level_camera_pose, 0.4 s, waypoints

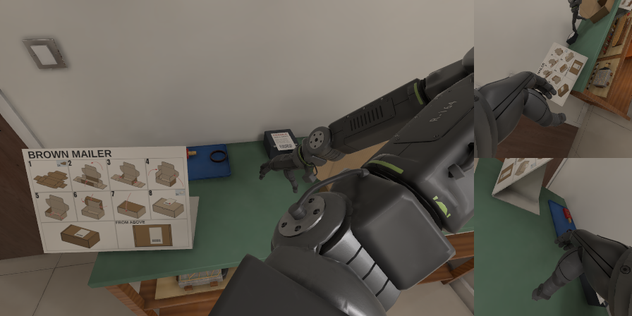R 122 479 429, 2 100 -1, -84 2 53, 81, tips 13 -14 101, 18 93 102, 3 94 103, -11 94 100, -23 88 86. L -453 323 -80, -8 94 33, -38 27 -88, 40, tips 12 -13 104, 17 -66 105, 3 -66 106, -11 -66 102, -23 -68 92. Base. Head -57 41. Camera 614, 0 66 75, 100 0 0
R531620357502600499416502553081t500500500i500500500m500500500r500500500l500500500 L387581230492594533462527412040t500500500i500500500m500500500r500500500l500500500 B500500500 E500500

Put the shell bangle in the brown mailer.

R501622391501600501433500575081m500499500r500500501l500502499 Lt500499500
